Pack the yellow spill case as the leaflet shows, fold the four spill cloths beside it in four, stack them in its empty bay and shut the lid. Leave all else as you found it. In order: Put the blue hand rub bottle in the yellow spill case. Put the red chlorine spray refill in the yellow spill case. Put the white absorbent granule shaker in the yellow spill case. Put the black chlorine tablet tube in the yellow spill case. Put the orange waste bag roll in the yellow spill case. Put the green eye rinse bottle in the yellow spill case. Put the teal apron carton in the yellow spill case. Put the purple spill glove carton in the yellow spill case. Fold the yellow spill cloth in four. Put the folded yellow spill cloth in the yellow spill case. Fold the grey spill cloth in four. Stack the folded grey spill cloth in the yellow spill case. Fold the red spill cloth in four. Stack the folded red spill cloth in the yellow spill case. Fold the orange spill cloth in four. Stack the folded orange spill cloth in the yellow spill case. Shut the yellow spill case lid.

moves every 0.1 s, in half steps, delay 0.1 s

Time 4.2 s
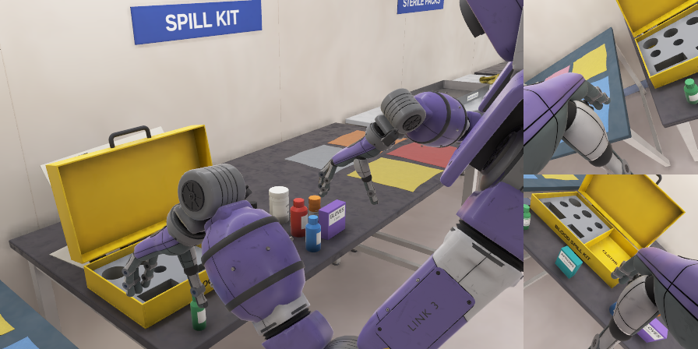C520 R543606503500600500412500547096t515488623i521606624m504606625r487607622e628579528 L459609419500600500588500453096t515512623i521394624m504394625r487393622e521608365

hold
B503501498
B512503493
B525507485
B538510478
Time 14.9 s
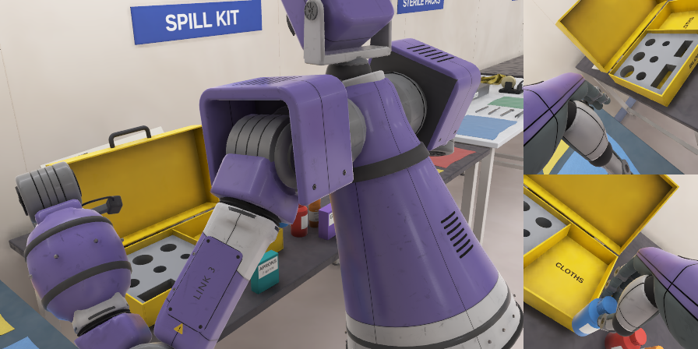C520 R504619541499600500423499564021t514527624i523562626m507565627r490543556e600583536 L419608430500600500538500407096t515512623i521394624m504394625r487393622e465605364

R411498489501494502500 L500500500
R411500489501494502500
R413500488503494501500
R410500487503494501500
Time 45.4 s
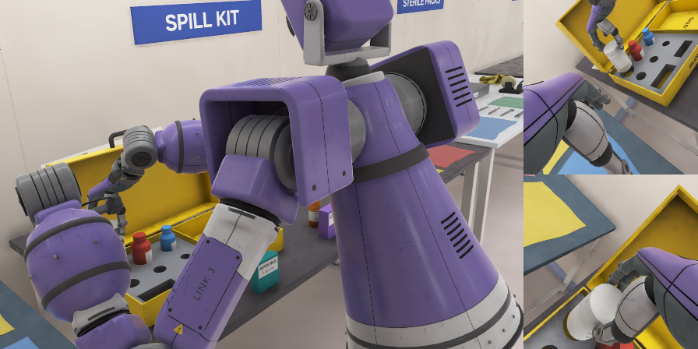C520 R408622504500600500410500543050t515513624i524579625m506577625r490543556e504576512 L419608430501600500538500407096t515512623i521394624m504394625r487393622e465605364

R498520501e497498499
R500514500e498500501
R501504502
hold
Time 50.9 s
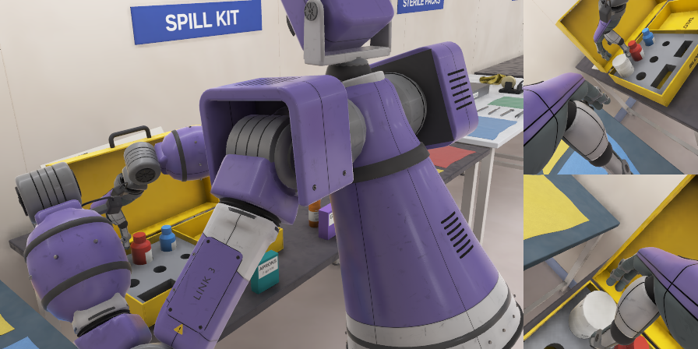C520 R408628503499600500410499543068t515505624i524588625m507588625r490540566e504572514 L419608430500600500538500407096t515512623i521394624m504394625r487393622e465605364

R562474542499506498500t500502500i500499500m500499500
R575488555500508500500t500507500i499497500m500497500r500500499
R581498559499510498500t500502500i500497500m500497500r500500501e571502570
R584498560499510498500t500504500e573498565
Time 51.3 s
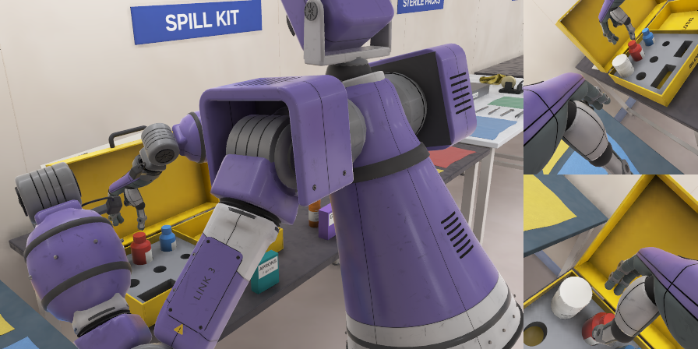C520 R420621511499600500412499547053t515513625i524581626m507581625r490540566e513569527 L419608430501600500538500407096t515512623i521394624m504394625r487393622e465605364

R584496560499508498500t500504500i500497500r500501500e577496559
R582498561499508498500t501511498i499494499m500495499r500500497e579498551
R583498563499508498500t500500499i500500499m500499500r500500499e581496546
R582498561499508498500t500497500i500502500m500501500r500499501e581496541
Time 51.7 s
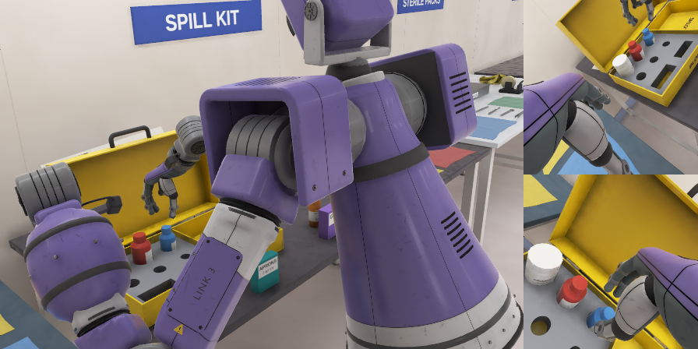C520 R437620524500600500415500553040t515521624i523574625m506575625r490541565e529569540 L419608430500600500538500407096t515512623i521394624m504394625r487393622e465605364

R580498562499510498500e581494537
R578502563499510498500r500500501e580494529
R574502567500508500500e582490523
R573506574500508500500
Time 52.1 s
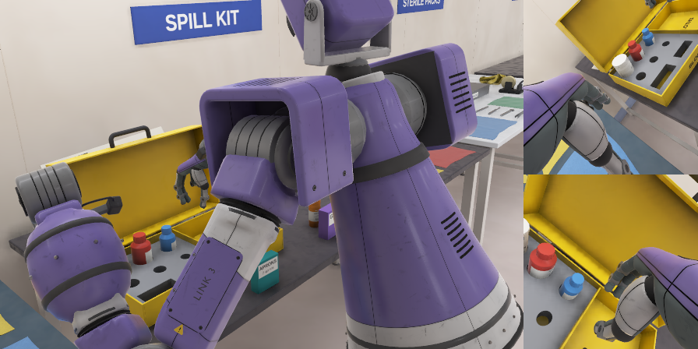C520 R454620537500600499419500558044t515518624i523576625m507576625r490540566e546568547 L419608430501600500538500407096t515512623i521394624m504394625r487393622e465605364

R568508574499506498500
R564508576499506498500
R562510579502508499500
R558512581502508499500e559488503
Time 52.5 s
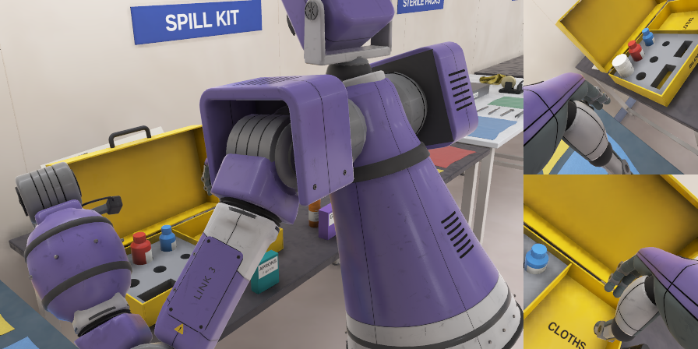C520 R469621553500600499422501562044t515518624i523577625m506576625r490540566e563566551 L419608430501600500538500407096t515512623i521394624m504394625r487393622e465605364

R555512580500506500500e552486502
R550512574500506500500e544488499
R546514565
R538516553500504500500
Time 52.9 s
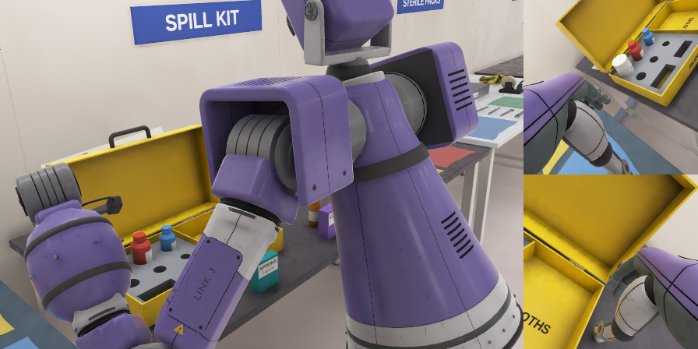C520 R481624569500600500425501566044t515518624i523577625m506576625r490540566e574564551 L419608430501600500538500407096t515512623i521394624m504394625r487393622e465605364

R526524536500504500500
R516528525
R509534514
R505534506
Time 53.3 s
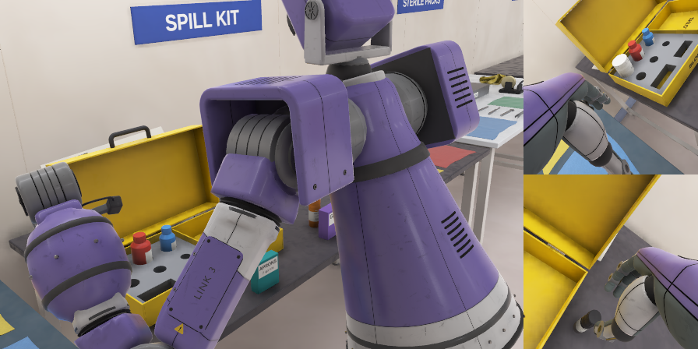C520 R488628578500600499427501568044t515518624i523577625m506576625r490540566e578564550 L419608430501600500538500407096t515512623i521394624m504394625r487393622e465605364

R503536501
R500536500
R500538500
R500536500
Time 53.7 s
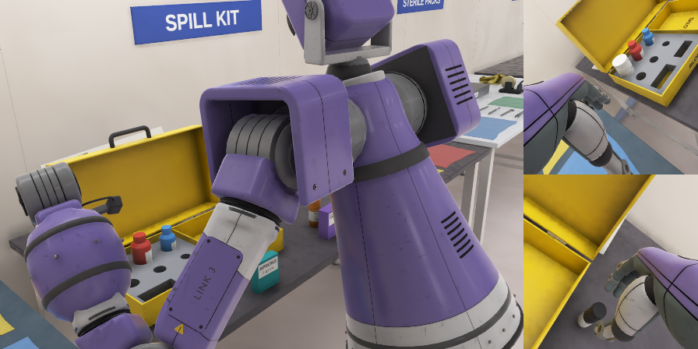C520 R488636579500600500427501568044t515518624i523577625m506576625r490540566e578567549 L419608430500600500538500407096t515512623i521394624m504394625r487393622e465605364

R500528500
R499520498
R500510500
R500504500
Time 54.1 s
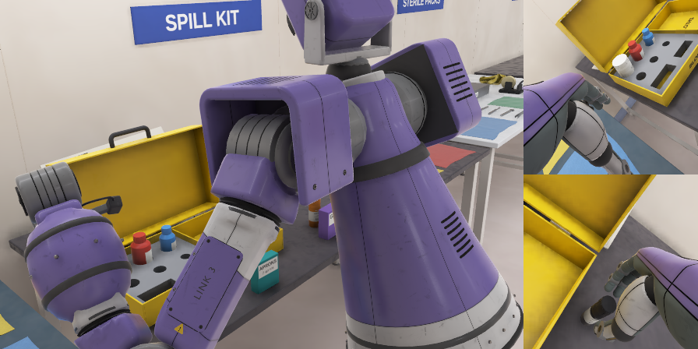C520 R488642579500600500427500568044t515518624i523577625m506576625r490540566e577570549 L419608430500600500538500407096t515512623i521394624m504394625r487393622e465605364

hold
hold
Rt500505500i500495500m500495500
hold
Ri500495500m500495500
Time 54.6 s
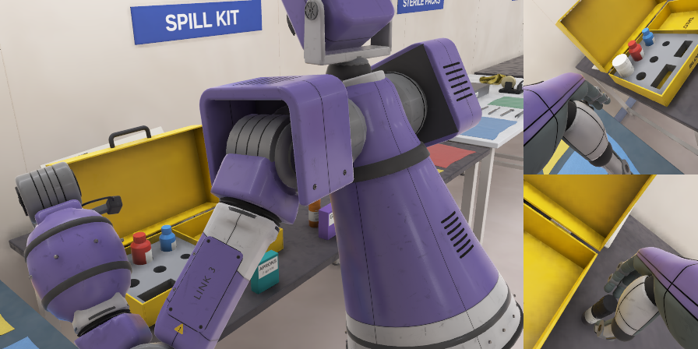C520 R488643579500600500427500568039t515520624i523574625m506574625r490540566e576571549 L419608430500600500538500407096t515512623i521394624m504394625r487393622e465605364

Rt500504500i500495500m500495500
Ri500495500m500496500
Rt500503500i500495500m500495500
Rt500504500i500495500m500495500
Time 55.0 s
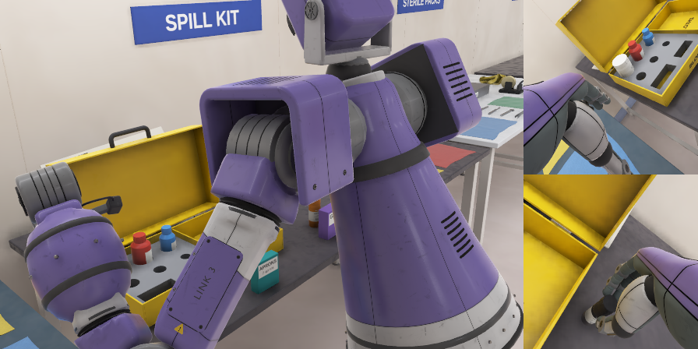C520 R488643579500600500427500568028t516525624i523567625m506568625r490540566e576571549 L419608430500600500538500407096t515512623i521394624m504394625r487393622e465605364

Ri500495500m500495500
Rt499504500i500495500m500495500
Rt499504500i500495500m500495500
Rt500499500i500501500m500495500
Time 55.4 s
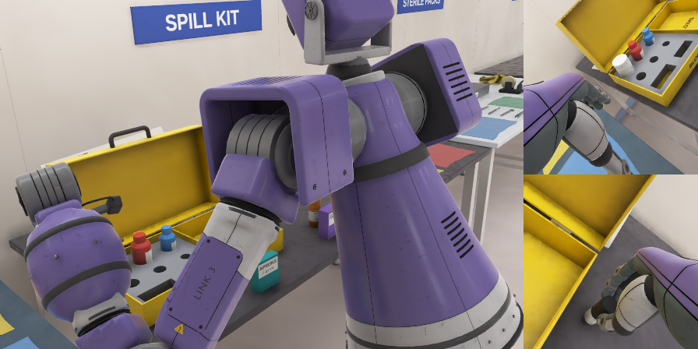C520 R488643579500600500427500568019t515528624i524562626m506561625r490540566e576571549 L419608430500600500538500407096t515512623i521394624m504394625r487393622e465605364

Rt501503499i500498499m500499499
Rt501509498i499496499m500499499r500500499
Rt501512497i499495498m500498498r500500497
Rt500510498i499495499
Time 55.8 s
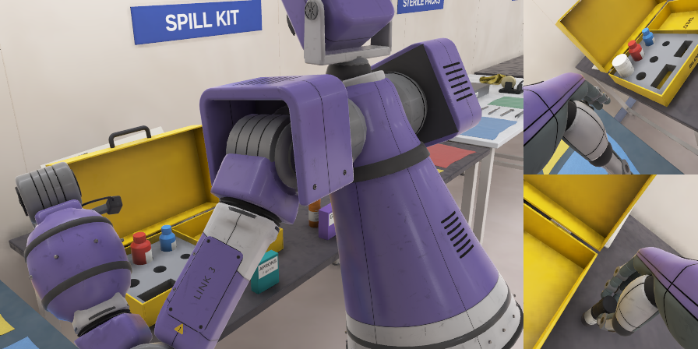C520 R488643579500600500427500568018t515529624i524562626m507561625r490540566e576571549 L419608430501600500538500407096t515512623i521394624m504394625r487393622e465605364

Ri499494498m499496498r500500497
Rr500500497
Rt501509498r500500497
hold
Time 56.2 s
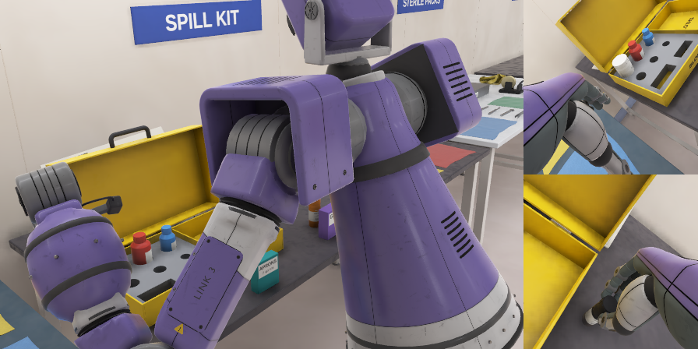C520 R488643579500600500427500568017t514529624i524562625m506560624r490540561e576571549 L419608430500600500538500407096t515512623i521394624m504394625r487393622e465605364

R500494500r500501497
R500482500
R500464500t502510497i499494498r500501497
R500446500r500501498e508472507
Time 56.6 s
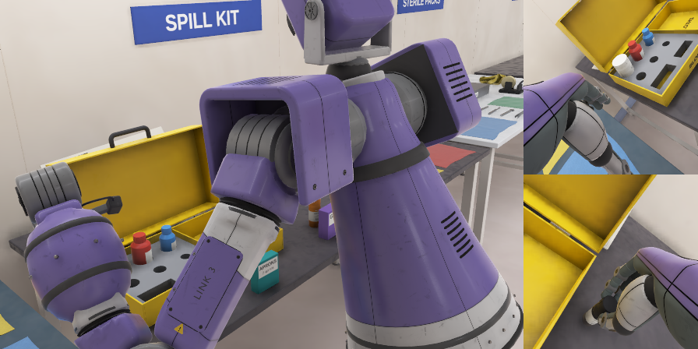C520 R488640579500600500427500568017t514529624i524562625m506560624r490541558e577570549 L419608430501600500538500407096t515512623i521394624m504394625r487393622e465605364

R498434501t502511497i499493498
R497430499r500501499
R491440485500496500500m500496499r500501499
R478454464500490500500
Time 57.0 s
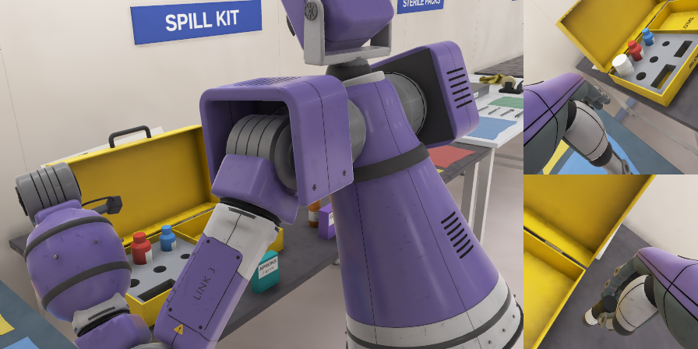C520 R488627578500600500427500568017t515529624i524562625m506560624r490542556e579564550 L419608430500600500538500407096t515512623i521394624m504394625r487393622e465605364

R466472443500484500500i499492498
R457488427501480502500t501511497
R453498420501480502500e468504502
R453500418499480503500t501512497
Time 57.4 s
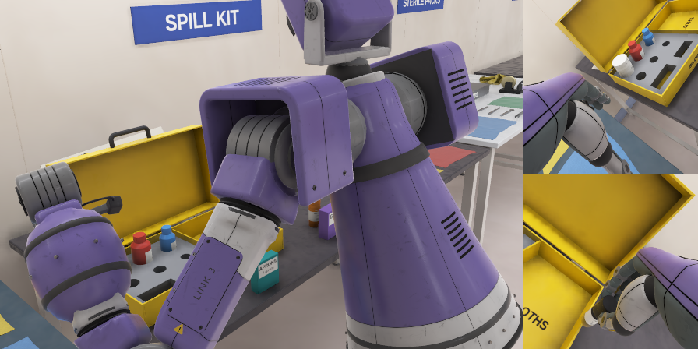C520 R480622566499600500419499559016t515529624i524561626m506560625r490543556e576563551 L419608430501600500538500407096t515512623i521394624m504394625r487393622e465605364

R450500417499478503500m500496498
R451502415498476501500m500495498
R450500417501478502500i498492497
R452500421501480502500e448508498
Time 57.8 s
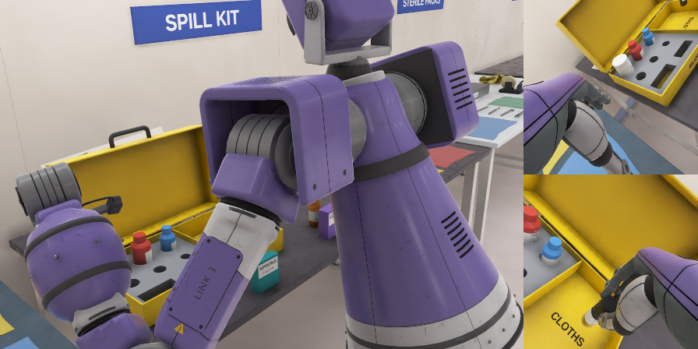C520 R470622548498600500411498545016t514529624i524561626m506560625r490543556e568566551 L419608430501600500538500407096t515512623i521394624m504394625r487393622e465605364

R448500418501480502500e440506495
R444498424501482502500
R443498432499486503500
R445502440498488501500
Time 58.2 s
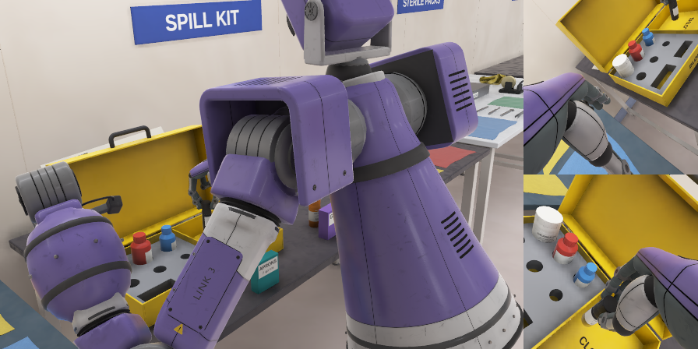C520 R459622532497600501405497533016t514529624i523561625m506559625r490543556e556567550 L419608430500600500538500407096t515512623i521394624m504394625r487393622e465605364

R452504450500492500500
R462510461500494500500
R472516473501496502500
R483520484
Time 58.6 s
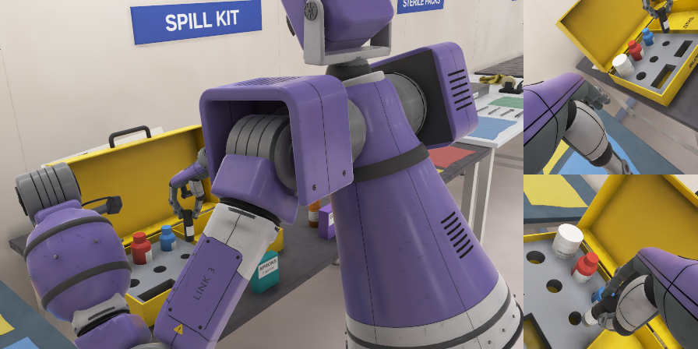C520 R449623522497600500404497527016t514529624i523561625m506559625r490543556e545570546 L419608430500600500538500407096t515512623i521394624m504394625r487393622e465605364

R491524491500498500500e488506494
R495524494
R496522497
R497520499
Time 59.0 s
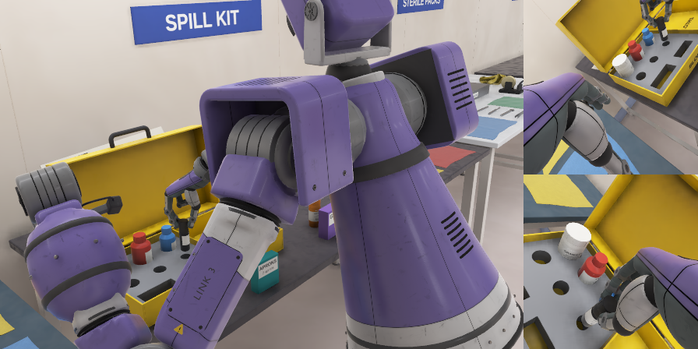C520 R447628520497600500403497526016t514529624i523561625m506559625r490543556e541572544 L419608430501600500538500407096t515512623i521394624m504394625r487393622e465605364

R500516500
hold
hold
hold
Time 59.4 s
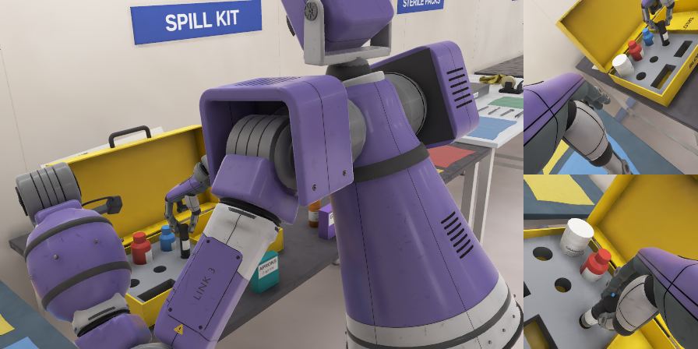C520 R447631520497600500403497526016t514529624i523561625m506559625r490543556e541574544 L419608430500600500538500407096t515512623i521394624m504394625r487393622e465605364

hold
R500500500
R500504500t503513497m500496499
R500508500
R500510500
R500510500
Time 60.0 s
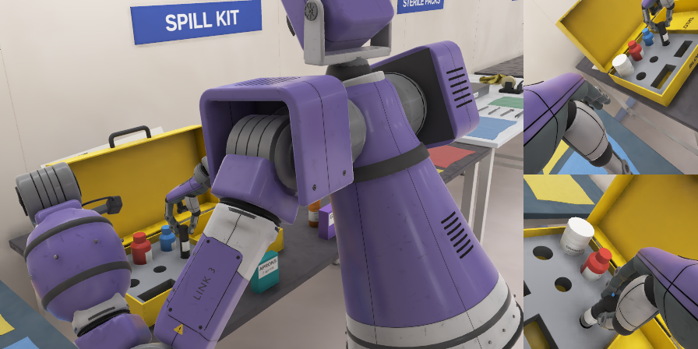C520 R447632520497600500403497526016t515529624i524562625m506559625r490543556e541574544 L419608430500600500538500407096t515512623i521394624m504394625r487393622e465605364

R500512500
R500512500
R500512500
R500510500
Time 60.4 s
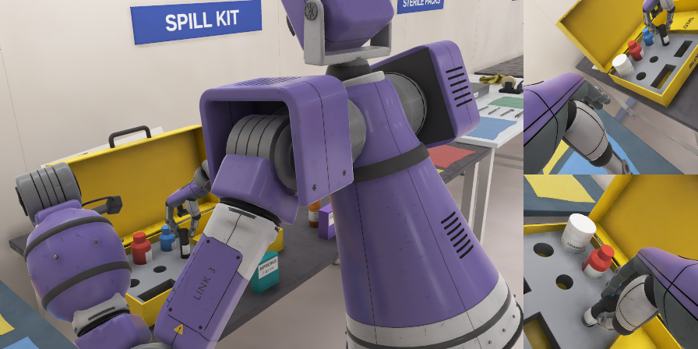C520 R447634520497600500403497526016t515529624i524562625m506559625r490543556e541576543 L419608430500600500538500407096t515512623i521394624m504394625r487393622e465605364

R500510500t501513496i499491497
R500510500
R500510500
R500510500
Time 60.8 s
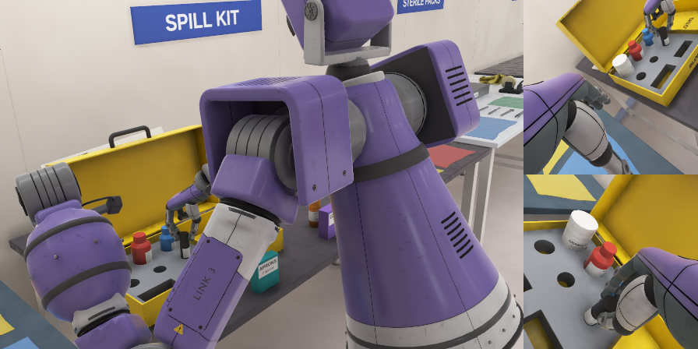C520 R447636520497600500403497526016t515529624i524561625m506559625r490543556e541577543 L419608430500600500538500407096t515512623i521394624m504394625r487393622e465605364

R500512500
R500512500
R500510500
R500510500
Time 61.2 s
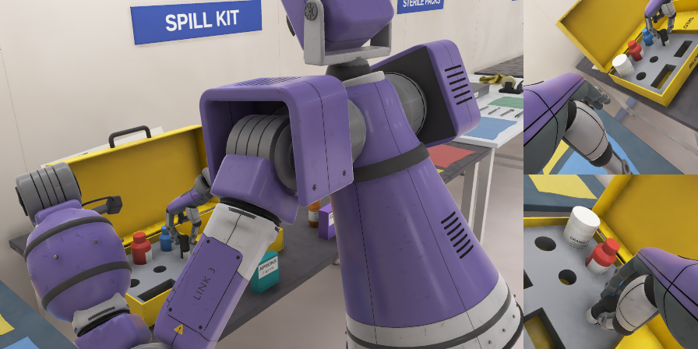C520 R447639520497600500403497526016t515529624i524561625m506559625r490543556e541578542 L419608430500600500538500407096t515512623i521394624m504394625r487393622e465605364

R500512500
R500512500
R500510500
R500510500
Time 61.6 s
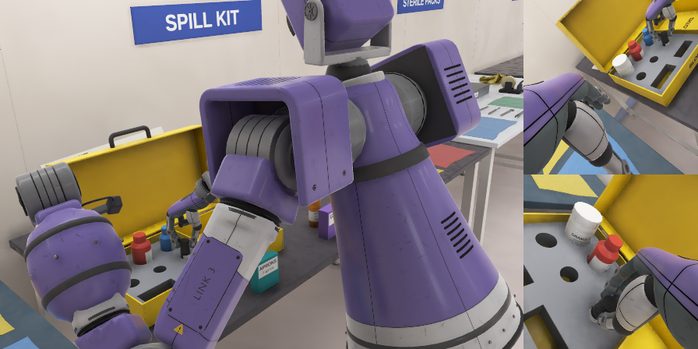C520 R447641520497600500403497526016t515529624i524561625m506559625r490543556e541579542 L419608430500600500538500407096t515512623i521394624m504394625r487393622e465605364

R502508499
R500500500
hold
R500500500
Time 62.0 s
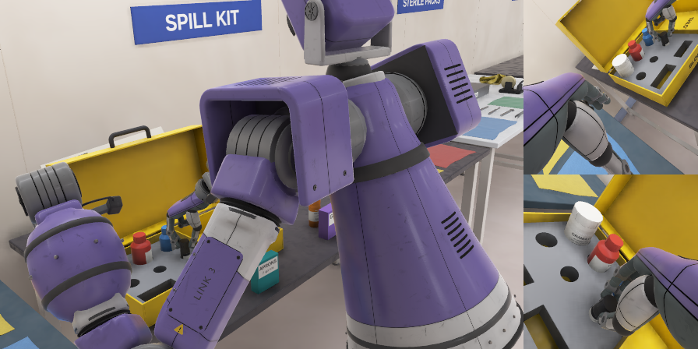C520 R447641520497600500403497526016t515530624i524561625m506559625r490543556e541580541 L419608430500600500538500407096t515512623i521394624m504394625r487393622e465605364

hold
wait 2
Rt501510498i498492498m500496498
Rt500504499i499497499m500498499
Rt500499500i500501500m500501500
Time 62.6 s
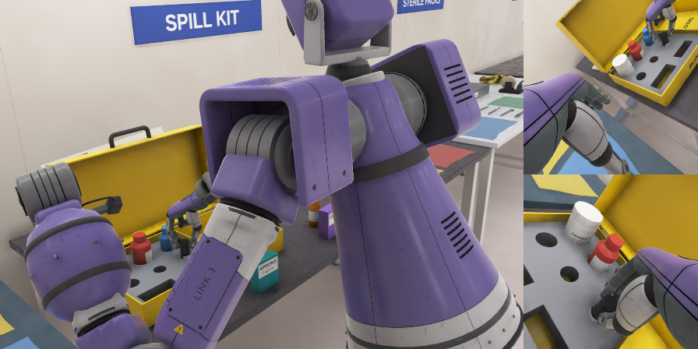C520 R447641520497600500403497526016t515530624i524562625m506559625r490543556e541580541 L419608430500600500538500407096t515512623i521394624m504394625r487393622e465605364

hold
Rt500499500i500502500m500502500
Rt500498500i500502500m500503500
R502500499t500496500i500505500m500505500
Rt501494500i500507500m500509500r500498505
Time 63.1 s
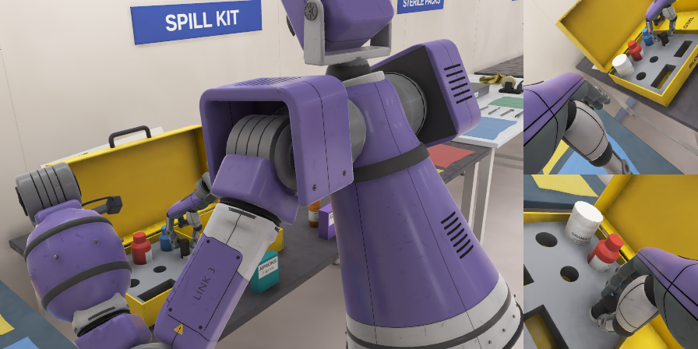C520 R447641520497600500403497526022t514527624i524565626m506563625r490543556e541580541 L419608430500600500538500407096t515512623i521394624m504394625r487393622e465605364

Rt501496500r500499505
Rr500499506
Rr500499505
Rr500499505
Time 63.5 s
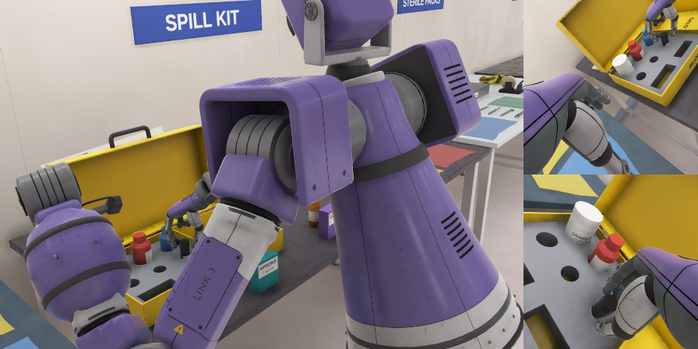C520 R447641520497600500403497526034t515522624i524571626m506571625r490541562e542580541 L419608430500600500538500407096t515512623i521394624m504394625r487393622e465605364

hold
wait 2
Li501500500r500505501
Lm501500500r500528499
Li502500500m502500500r501559478
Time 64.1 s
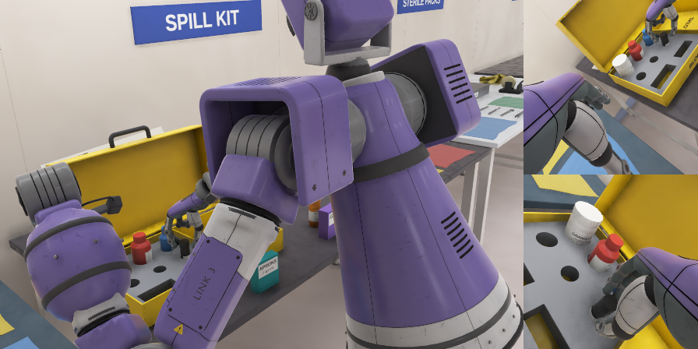C520 R447641520497600500403497526034t515522624i524571626m506571625r490540566e542580541 L419608430500600500538500407096t515512623i521394624m504394625r487394622e465605364

Lr502557452
Lr504531449
hold
Lr500501492
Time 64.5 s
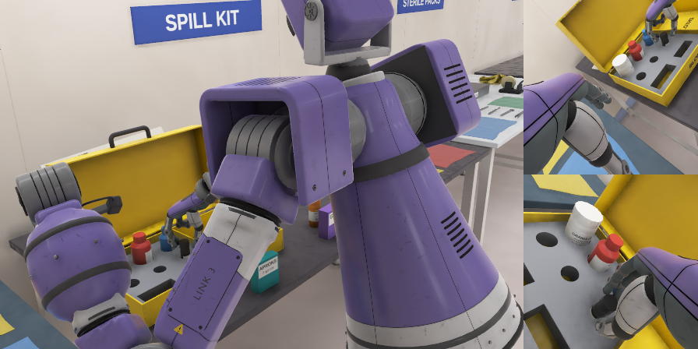C520 R447641520497600500403497526034t515522624i524571626m506571625r490540566e542580541 L419608430500600500538500407096t515512623i523395624m506394625r490460577e465605364

Lr500500497
R500496500 L501500502t500496501i500507501m500504500
R500484500 L504502505500502500500t500490501i500513501m500510500
R502466499 L509506509500504500500t500489501i501514500m500512500
